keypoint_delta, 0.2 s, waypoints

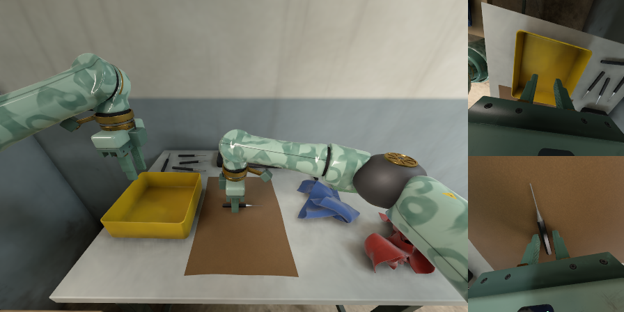R 3 389 341, 0 100 1, 0 1 -100, 26. L -253 244 326, -1 100 0, 0 0 100, 33. Base. Head 0 32. Camera 1244, 0 52 85, 100 0 0

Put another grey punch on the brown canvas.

R500498500 L500500500 B500500500 E499500
